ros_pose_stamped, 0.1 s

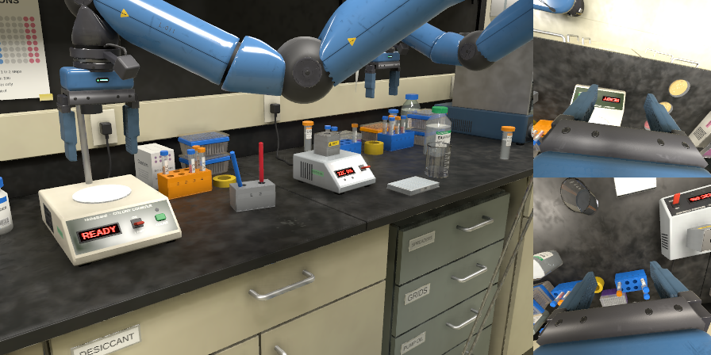R 683 -215 244, 0 0 -100, 0 100 0, 94. L 421 716 250, 6 3 -100, 0 100 3, 82. Camera -312 916 410, 79 -55 -28, -58 -82 -2
right_pose: {position: {x: 0.6828, y: -0.2146, z: 0.2442}, orientation: {x: 0.000, y: -1.000, z: 0.001, w: 0.000}}
right_gripper: {position: 0.0940}
left_pose: {position: {x: 0.4213, y: 0.7162, z: 0.2497}, orientation: {x: 0.003, y: 0.999, z: 0.015, w: 0.028}}
left_gripper: {position: 0.0819}

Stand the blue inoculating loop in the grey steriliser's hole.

right_pose: {position: {x: 0.6830, y: -0.2154, z: 0.2439}, orientation: {x: 0.000, y: -1.000, z: 0.000, w: 0.000}}
left_pose: {position: {x: 0.4459, y: 0.6731, z: 0.2472}, orientation: {x: 0.011, y: 0.997, z: 0.021, w: 0.074}}
left_gripper: {position: 0.0760}
